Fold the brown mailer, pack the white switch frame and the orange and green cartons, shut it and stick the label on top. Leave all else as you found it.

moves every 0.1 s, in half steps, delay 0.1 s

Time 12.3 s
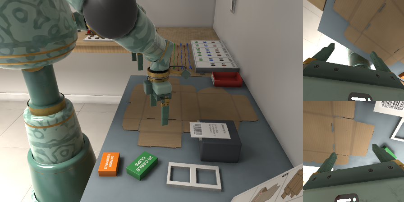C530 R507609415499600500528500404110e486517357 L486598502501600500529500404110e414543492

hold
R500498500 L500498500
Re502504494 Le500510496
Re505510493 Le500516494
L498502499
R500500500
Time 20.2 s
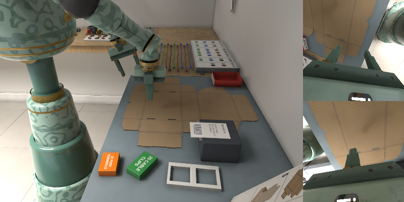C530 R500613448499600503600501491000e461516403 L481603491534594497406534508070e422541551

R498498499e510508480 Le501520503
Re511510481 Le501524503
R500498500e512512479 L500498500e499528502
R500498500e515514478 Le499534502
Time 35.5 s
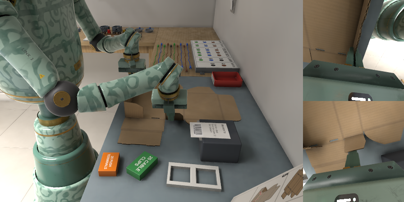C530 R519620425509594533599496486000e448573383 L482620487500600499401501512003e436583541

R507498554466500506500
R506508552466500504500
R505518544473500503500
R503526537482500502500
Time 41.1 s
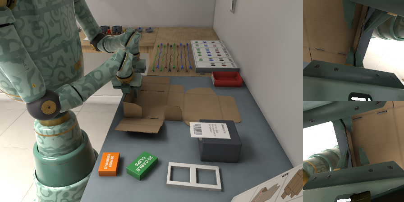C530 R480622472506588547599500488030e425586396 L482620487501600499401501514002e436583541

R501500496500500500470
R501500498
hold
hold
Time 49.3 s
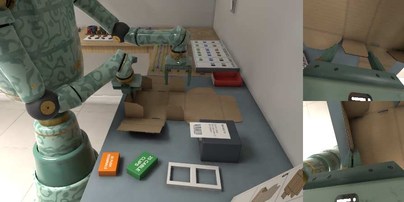C530 R480623471507588547599499488003e424587397 L532621497500600500401500514090e466568528

L498502482
hold
hold
hold
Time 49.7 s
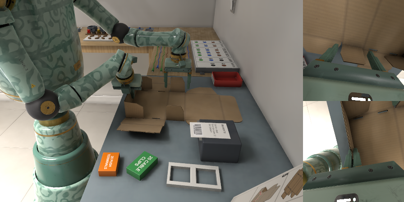C530 R480623471507588547599499488003e424587397 L531622493501600500401501514090e466569525

hold
hold
hold
L504500501
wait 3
L489498502
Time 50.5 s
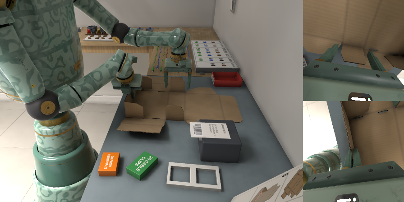C530 R480623471507588547599499488003e424587397 L531622493501600500401501514090e466568525

L477496504500498500500
L479492505e481516506
L489488502
L489484502
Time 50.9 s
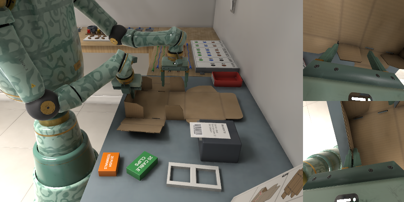C530 R480623471507588547599499488003e424587397 L528620494501600500401501513091e463571527

R500520500499500502500 L483482504
L479480505492500504500
L474478505483500506500
L466478504478500507500
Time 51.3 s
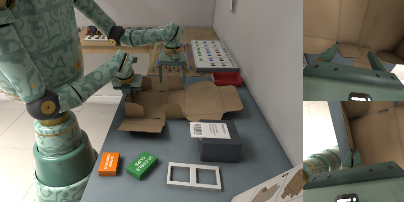C530 R479623471506588547599499489003e425587397 L525615494502600496401502513091e461572529

L462482505478500509500
L457486507477500511500
L452492508476500512500
L450498507475500514500
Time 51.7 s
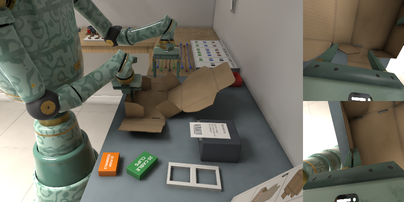C530 R479623471506588547599500489003e425586397 L517610495499598479401502512090e456575536

L457496505478500513500
L464500506488500510500e476508519
L464508506496500509500e478508513
L471512504499500508500
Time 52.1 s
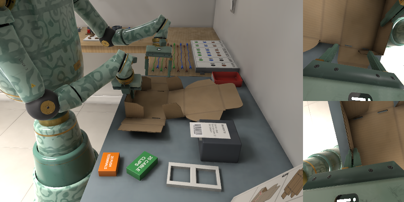C530 R479623471506588547599499489003e425587397 L508609496493594467401497513090e449577542

L478514502
L487518500501500498500
L493522495501500492500
L498520495
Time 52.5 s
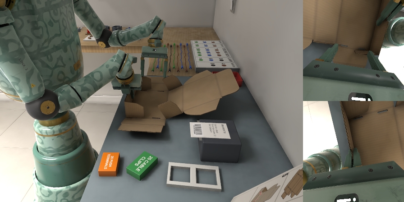C530 R479623471506588547599499489003e425587397 L504610496495594466401499513090e444579543

L498518499502500501500
hold
hold
hold
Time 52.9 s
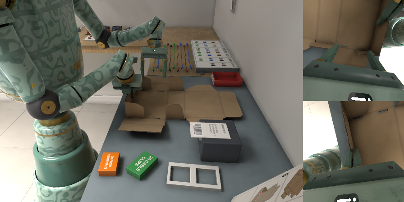C530 R479623471505588547599500489003e425586397 L504610496495594466401499513088e443580543

hold
L498516499
L500514500
L501506503
L507496503503500497500
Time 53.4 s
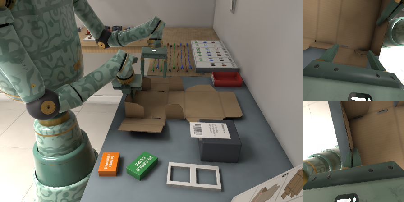C530 R479623471505588547599500489003e425586397 L504610496495594466401499513089e444580543

L525484503512500496500e524490492
L540476500521500495500
L548480499523498496500
L551486500523498496500
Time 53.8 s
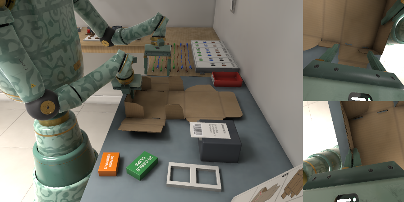C530 R479623471506588547599499489003e425587397 L509607496497597476401500513090e449577542

L551488500523500496500
L549488499523500496500
L549488501523498496500
L540488500518498496500e533480468
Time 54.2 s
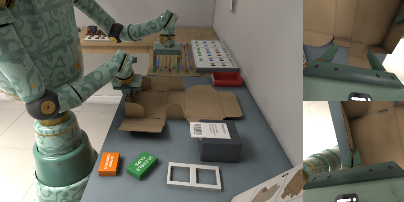C530 R479623471506588547599499489003e425587397 L520604496499600494401500512090e460571537

L523494500
L508500501503500499500
R503518499
hold
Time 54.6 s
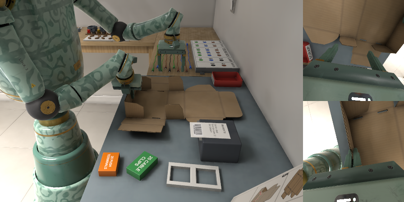C530 R479623471506588547599499489003e425586397 L524603496501600500401501511090e465568533

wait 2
L500502500
hold
L503502499
hold
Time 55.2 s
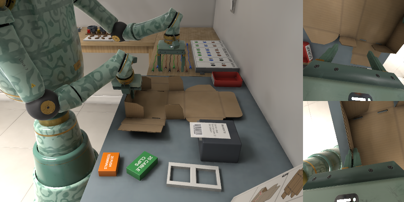C530 R479623471506588547599499489003e425587397 L524603496501600500401501511090e465569533

hold
L514524497
L528546493
L529558492
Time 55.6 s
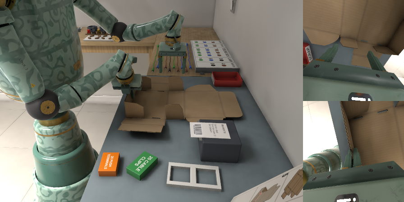C530 R479623471506588547599499489003e425586397 L526606495500600500401500511090e465569531

L522556493500500500500
L510550497
L500542500
L489524502
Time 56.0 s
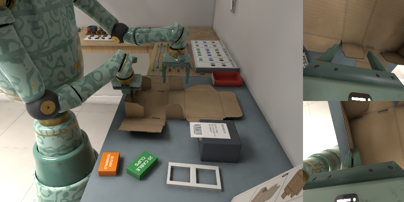C530 R479623471506588547599499489003e425587397 L529617494500600500401500511090e465569528

L479506505
L480492503
L484486503
L482482504492500504500
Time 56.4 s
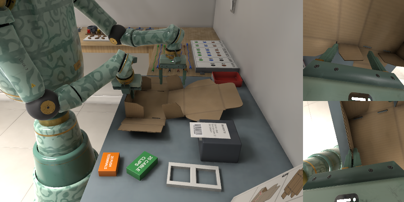C530 R479623471506588547599499489003e425586397 L525618495501600500401501511091e462571530

L475478503483500504500
L468478505479500505500
L464480506476500506500
L460484504475500510500
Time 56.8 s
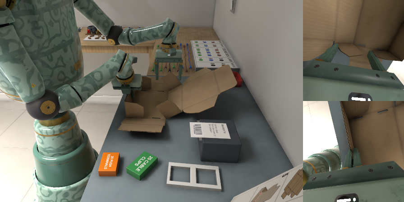C530 R479623471506588547599500489003e425586397 L520612495500599488401502511091e459573535

L456488505476500512500
L453494506476500512500e466514528
L453500506479500511500
L457506507488500510500
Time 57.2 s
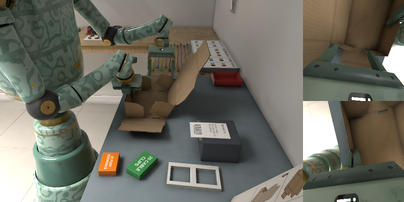C530 R479623472506588547599499489003e425587397 L511609496496595470401499511090e452576542

L462510505496500511500
L469512503
L476514502
L486518497501500498500
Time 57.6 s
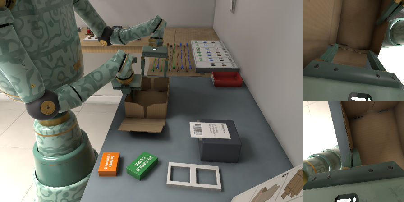C530 R479623472506588547599499489003e425587397 L504610497493594466401496511090e446577546

L494520493501500492500e474518484
L496518494e480516484
hold
hold
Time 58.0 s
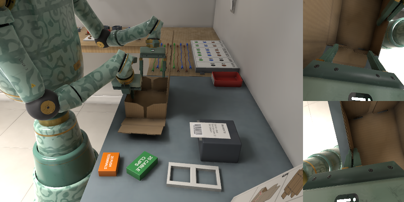C530 R479623472506588547599499489003e425587397 L503610496497594466401501510089e442580545

hold
R503510499500502500521
R501496496 L496518499500500500500
R500466483
R497432467500502500500 L496518499
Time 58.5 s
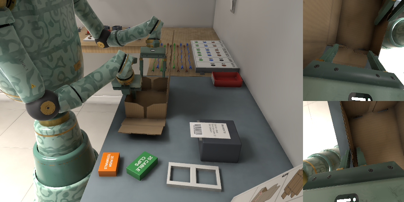C530 R479623471506588547599500489020e424587396 L503610496497594466401500511089e442580545

R495418451
R497420441499504502492
R502442426500524513500e507490453
R506466410502544524493e493492446
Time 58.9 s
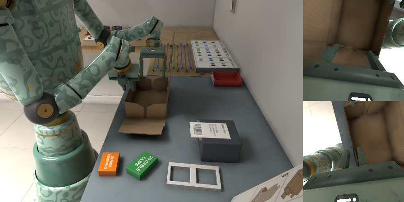C530 R478607461507588547599500487016e427585389 L503610496497594465401501510089e442580545

R509482401502552529500e485490437
R511490397502554529492e483486432
R511496397502556529500e481484431
R513502396502556529500e480482435
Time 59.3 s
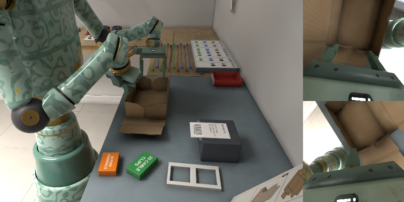C530 R480602444507589546589515457000e424583376 L503610496497594465401501510089e442580545

R517512397502554529500e479480441
R518520400502554529500e479482449
R521526403503554527500e479484460
R523532406501554526500e482486468
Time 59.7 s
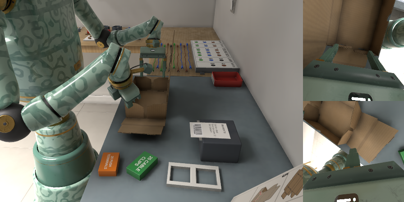C530 R484604419506589544554534423000e420579363 L503610496497594465401501510089e442580545

R522544419500556528500e488492481
R521552433500556528500e491498495
R514558463502548524500e493508512
R507558492502538518500
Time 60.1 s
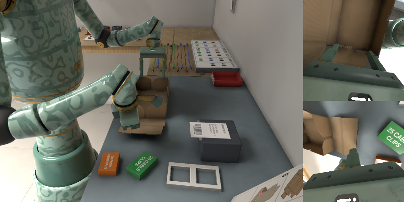C530 R488613401505590543511542410000e417577359 L503610496497594465401501510089e442580545

R502538505500522511500
hold
hold
hold
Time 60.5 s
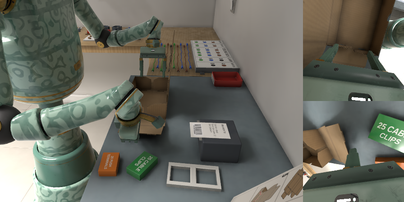C530 R489621400505590543490543410000e416579362 L503610496497594465401501510089e442580545

hold
hold
hold
R502500501
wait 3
R502510501
R504520501
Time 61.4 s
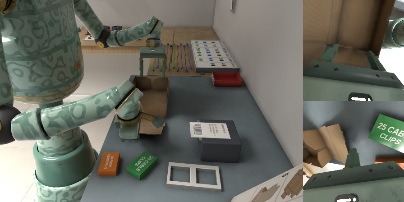C530 R489621400505590542490543410000e416579362 L503610496497594465401501510089e442580545

R504518512
R503506525
R505482527
R503462525
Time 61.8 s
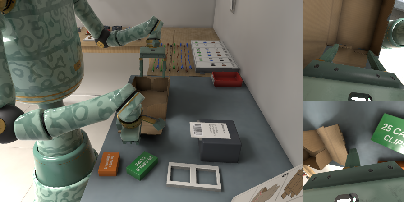C530 R490624403505590542490543410000e417580364 L503610496497594465401501510089e442580545

R504456529e515498501
R504456534500500500516
R505446538496500500500
R504438540493500502530
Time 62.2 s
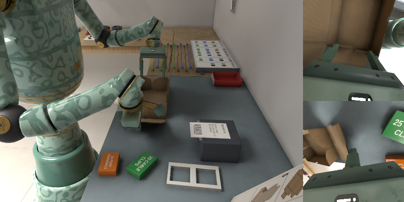C530 R490615408505591542490542410002e420579364 L503610496497594465401501511089e442580545

R505448538490500503500
R506462534487500501516
R506470536487500501500e542488514
R505474538489500502514
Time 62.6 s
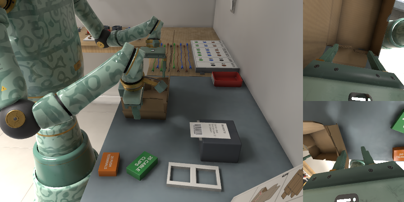C530 R491604416504594534490535407048e430575363 L503610496497594465401501510089e442580545

R506480541487500501500
R506484541487500501500
R503490525
R501496509
